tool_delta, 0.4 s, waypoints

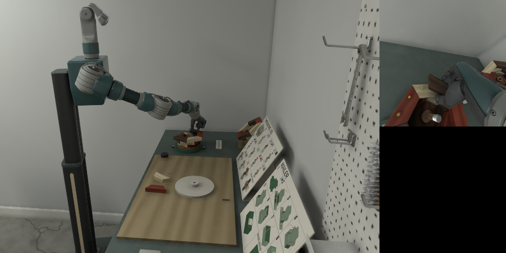R 34 697 1800, -15 98 10, 60 0 80, 27, tips 14 18 124, 15 76 125, 6 44 67, -10 40 58, -22 41 52. Base. Camera 1648, 0 35 94, 100 0 0

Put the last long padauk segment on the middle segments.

R498500488500500499502t500499500i500502500m500500507r500500506l501499506 B500500500
